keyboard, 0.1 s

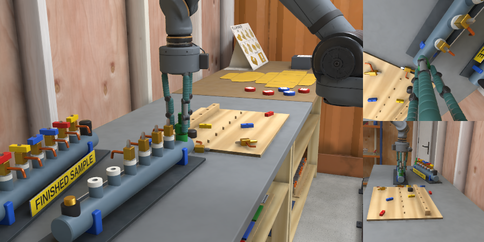R -8 295 1036, 0 100 0, -62 0 -79, 33. Base. Camera 397, -1 27 96, 100 2 0

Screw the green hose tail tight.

> z10
